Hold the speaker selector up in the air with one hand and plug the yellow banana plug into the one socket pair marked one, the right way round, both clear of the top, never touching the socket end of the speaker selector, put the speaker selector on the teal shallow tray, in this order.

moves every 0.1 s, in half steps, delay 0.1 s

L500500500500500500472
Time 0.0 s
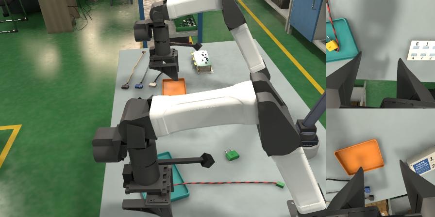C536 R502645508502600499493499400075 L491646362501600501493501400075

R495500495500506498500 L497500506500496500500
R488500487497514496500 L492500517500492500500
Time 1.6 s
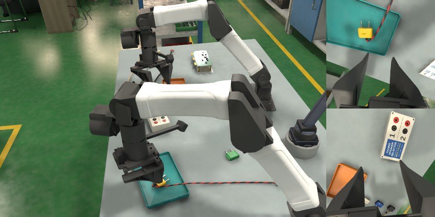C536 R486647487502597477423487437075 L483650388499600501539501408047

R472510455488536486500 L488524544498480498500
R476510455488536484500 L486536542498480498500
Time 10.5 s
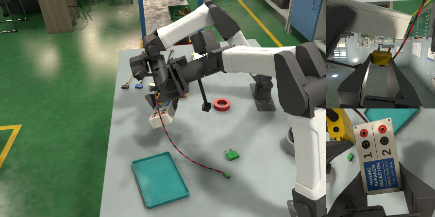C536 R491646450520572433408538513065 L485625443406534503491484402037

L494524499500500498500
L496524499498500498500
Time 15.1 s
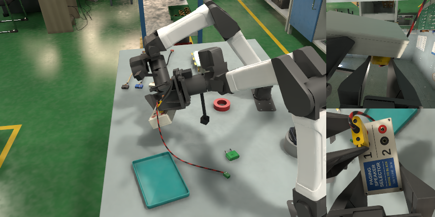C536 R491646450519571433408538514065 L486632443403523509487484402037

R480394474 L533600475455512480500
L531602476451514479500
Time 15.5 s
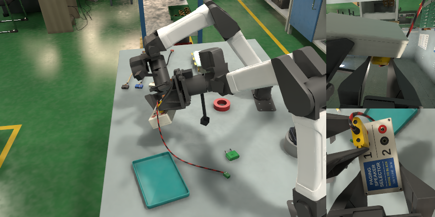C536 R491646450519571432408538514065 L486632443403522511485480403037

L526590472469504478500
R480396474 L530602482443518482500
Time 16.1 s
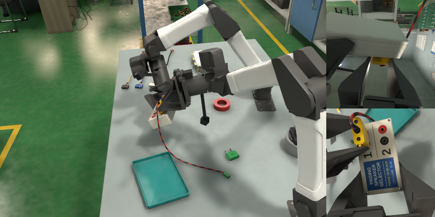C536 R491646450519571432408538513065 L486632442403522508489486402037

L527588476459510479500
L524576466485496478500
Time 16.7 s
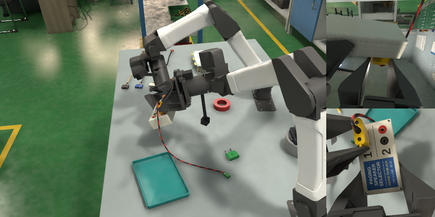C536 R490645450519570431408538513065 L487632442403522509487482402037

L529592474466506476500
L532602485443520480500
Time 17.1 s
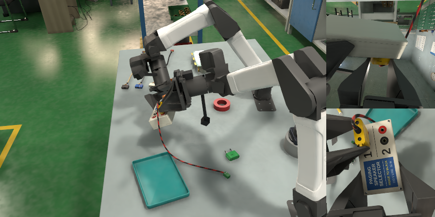C536 R490645450519569431409538513065 L487632442403522509487483402037

L527592476466506476500
L532602485441520480500
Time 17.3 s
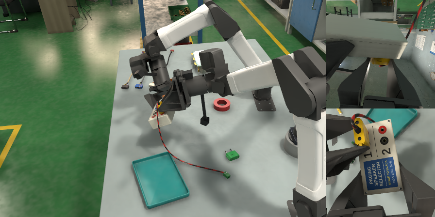C536 R490645450519570431408538513065 L486632441403522508489487401037

L527590478457510480500
L524582470481496476500
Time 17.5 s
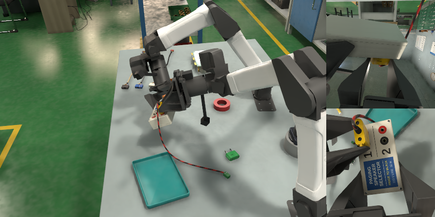C536 R490645450519569430409538513065 L486632442403522509487483402037

L529596478464508477500
L532602485441522480500
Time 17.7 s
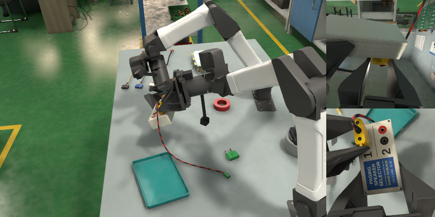C536 R490645450519570431408538513065 L486632442403523507489487401037

L526586480459510479500
L522578473483496476500
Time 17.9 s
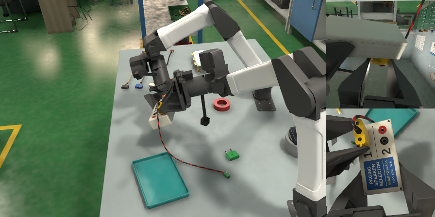C536 R490645450519569430409538513065 L486632442403522509487483402037

L527592476476502475500
L532606483459514477500
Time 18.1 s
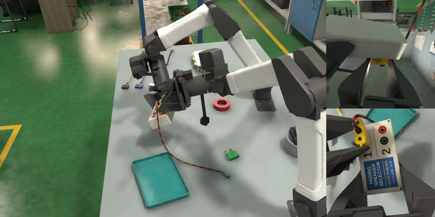C536 R490645450519570431409538513065 L486632442403523507490487401037

L530606484453516478500
hold
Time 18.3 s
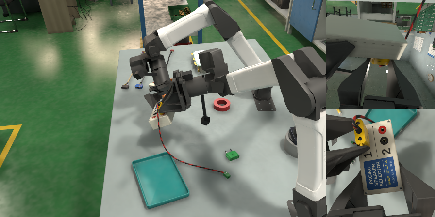C536 R490645450519570431409538514065 L487633442403523508488486402037

hold
R485400476 L532608482453516478500
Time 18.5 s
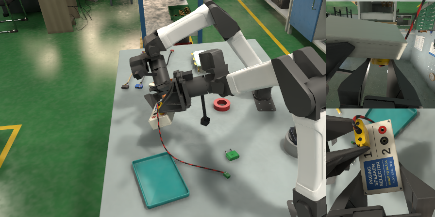C536 R490645450519570431409538514065 L487633442403523508488485402037

R485398476467502521500 L532608480450516477500
L528594472468506476500
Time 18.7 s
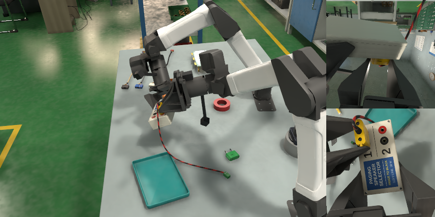C536 R490645450519570431409538514065 L487633442403522509488485402037

L528584468482496474500
L531596476462508475500
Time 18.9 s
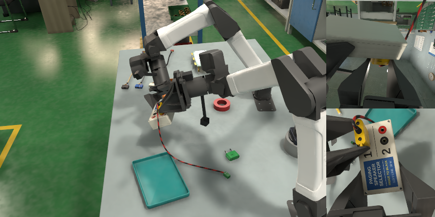C536 R490645450519570431408538514065 L486633442403522508489488401037

L534604485438524478500
L528588480457512480500
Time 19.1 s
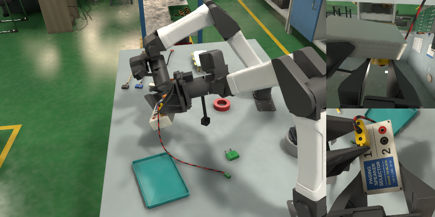C536 R490646450519570431409538514065 L487633442403523508489487402037

L526578472483498476500
L531594478464508477500
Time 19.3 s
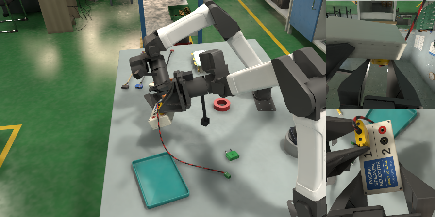C536 R490645450519570431409538514065 L487633441403522507489487401037

L534604485440524478500
L529594478457512480500
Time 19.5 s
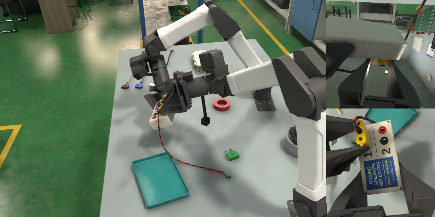C536 R490645450519570431409538514065 L487633442403523508489487402037

L528586470480498474500
L531600476464508475500
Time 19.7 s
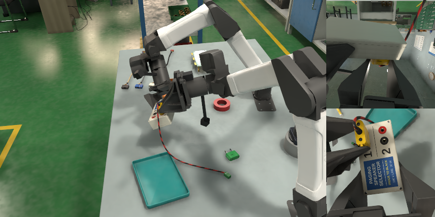C536 R490645450519569430409538514065 L487633441403522507490487401037

L534608485438524478500
L529596478445518479500
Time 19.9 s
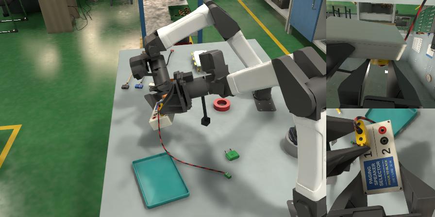C536 R490645450519570431409538514065 L487633441403523508489487401037

L528590468464506477500
L530590468468504474500
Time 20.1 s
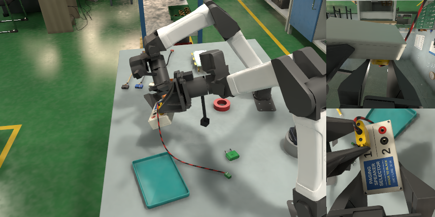C536 R490645449518569430409538514065 L487633441403522508489485402037

L530590468
R485400478
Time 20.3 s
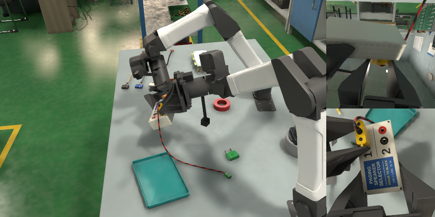C536 R490645450519570431409538514065 L487633441403522507490487401037

hold
L530588470
R485398478467502521500 L533600475455514478500
R485396476465502521500 L533608477448516477500
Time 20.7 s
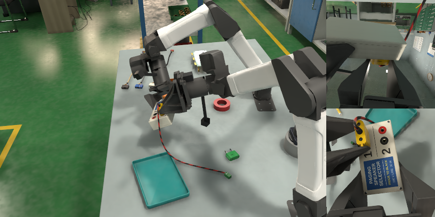C536 R490645449519570431409538514065 L487633441403523507489487401037

L532600467464506475500
R485396478 L529594460480498472500
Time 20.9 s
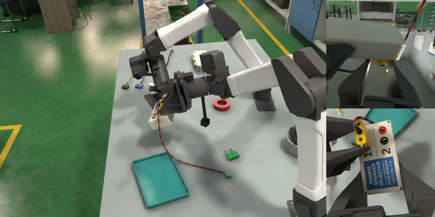C536 R490645449518570431408538513065 L487633441403522508489486402037

L532602471460508475500
L534608485438522478500
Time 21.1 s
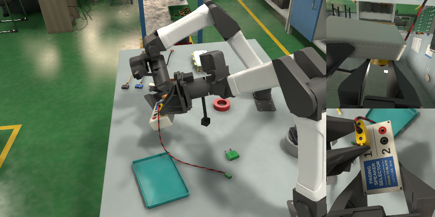C536 R490645449519570431409538514065 L487633441403523507491491401037

L527592476457512478500
L524584468478500475500
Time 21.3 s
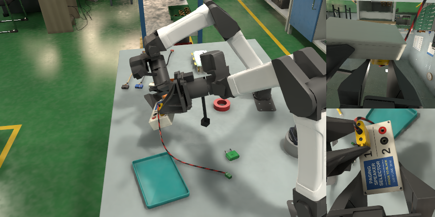C536 R490645449519569430409538513065 L487633441403521508489487401037

L531598476462508475500
L534608485436524478500
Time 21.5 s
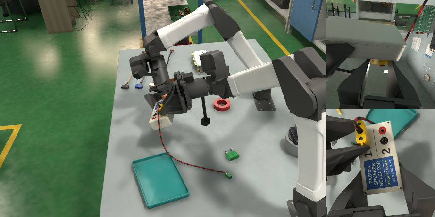C536 R490645449519569431409538513065 L487633441403522506491491401037

L529596478445518479500
L528588470462506475500
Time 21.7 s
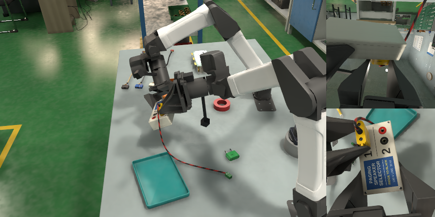C536 R490644449518568429408538513065 L487633441402521508489486402037

L528590468468504474500
hold
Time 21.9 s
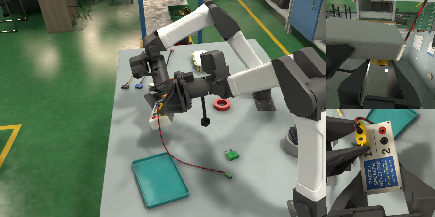C536 R490645449519569430409538513065 L487633441403522507490488401037

hold
R502452486489498510500 L511518488491502493500
R519496493506494501500 L494460503515498506500
R518502500510494501500 L495450509519500509500
hold
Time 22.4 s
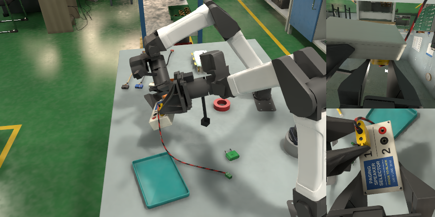C536 R491645449520570431409539513065 L486632440402521506492489401037

R512488496503496504500 L499470506511502505500
R507476495497498505500 L500486502504502501500
R507476493 L503488504504502501500
R507476493
R507476493497498506500
L500488500
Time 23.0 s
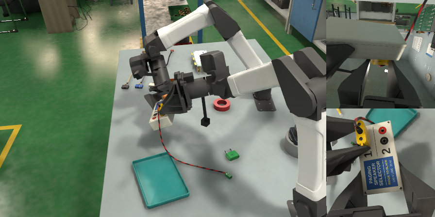C536 R491645449520570431409539513065 L487633440402521506491489401037

hold
L502488502502502502511
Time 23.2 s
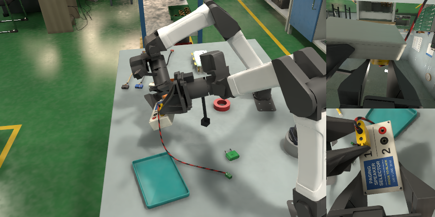C536 R491645449519570431409538513065 L486632440402521506492490401037

hold
hold
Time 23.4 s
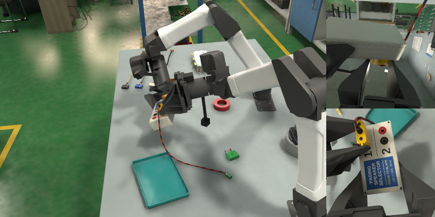C536 R491645449519570431409538513065 L487633440402521506491489401046

hold
L504488499
L518482498502500500500
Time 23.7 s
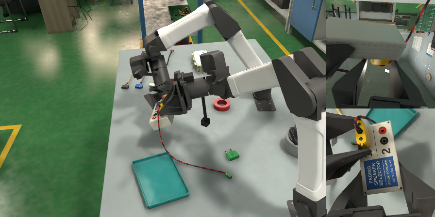C536 R491645449519570431409538513065 L487632440402521506491489401048

L537474493
L563464487500498500500
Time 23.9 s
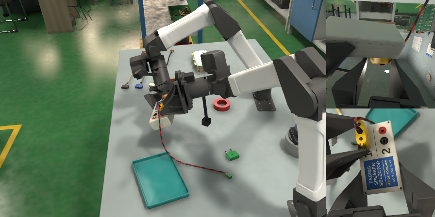C536 R491645449519570431409538513065 L488632440403522506491489401048

R505476489497496506500 L582456477
R496484472497492510500 L593458459
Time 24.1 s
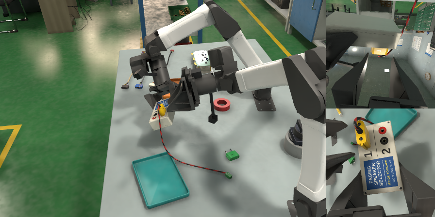C536 R491646449519570431409538513065 L495628440403522506492489401048

R485490448496486517500 L597464442
R476496425497480525500 L594468435
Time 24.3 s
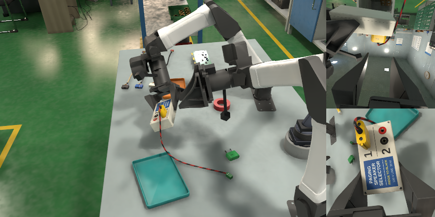C536 R491646447520571433407536511065 L504624436403522506491490401048

R472506411500476526500 L588470435500500502500
R475510407502474528500 L572470448502500502500
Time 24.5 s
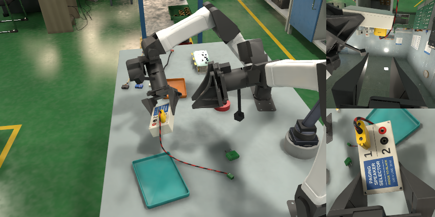C536 R489646440518573434404529505065 L513621430403522506492490401048

R477510406502474528500 L550474465504498501500
R477508404502472528500 L528482480502498502500
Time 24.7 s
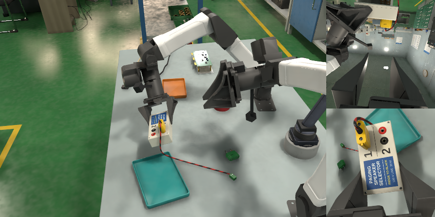C536 R487648431518576438402521498065 L519619426403522506491491401048

R474510403500470530500
R476518400500470528500
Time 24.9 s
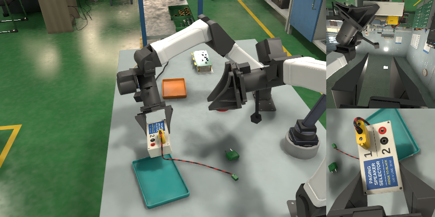C536 R484650423516579441401512490065 L522619424403522506492490401048

R483530405501474524500
R492552430502480516500
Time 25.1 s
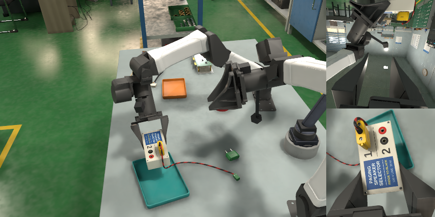C536 R481653414513581443402503481065 L522619424403522506492489401048

R500572458501486508500
R505568479
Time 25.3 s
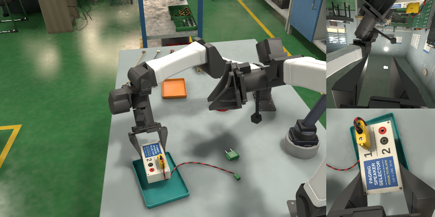C536 R481660409513583446403499476065 L522619424403522506492489401048

R500546486496494503500
R503532492
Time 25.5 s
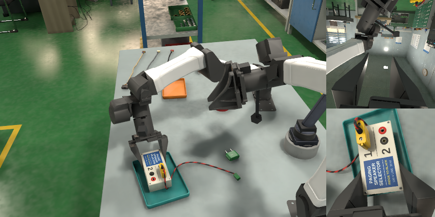C536 R481665407513583446403498474065 L522619424403522506492489401048

R502536500
R504536499
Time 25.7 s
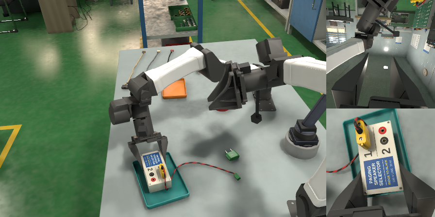C536 R480666406513582445404497473065 L522619424403522506492489401048

hold
hold
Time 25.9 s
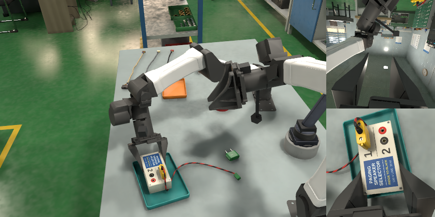C536 R481666406513581443404497473065 L522619424403522506492489401048

R503534508508500499500
hold
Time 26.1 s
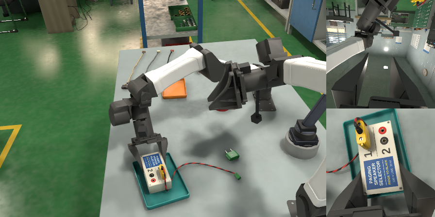C536 R480666406513581443404497473065 L522619424403522506492489401048

R505532505508500499510
R503528504506500499500
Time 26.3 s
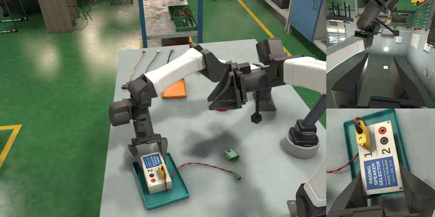C536 R480666406514581442404497473067 L522619424403522506492489401048

R500524502502500500500
R500520500
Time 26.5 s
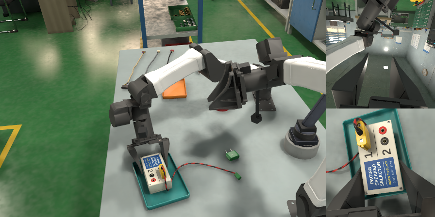C536 R480667406514581442404497473075 L522619424403522506492489401048

R504514497
R500490500
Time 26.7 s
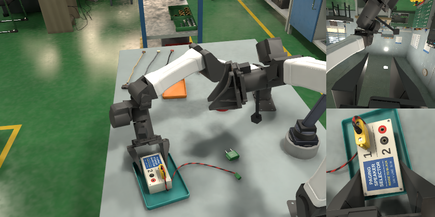C536 R481668406514581442404497473075 L522619424403522506492490401048

R498468500
R496452499
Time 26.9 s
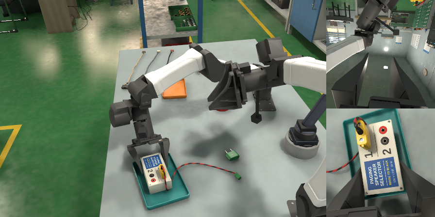C536 R481666406514581443404498473075 L522619424403522506492490401048

R498450500
R505438509500500502500
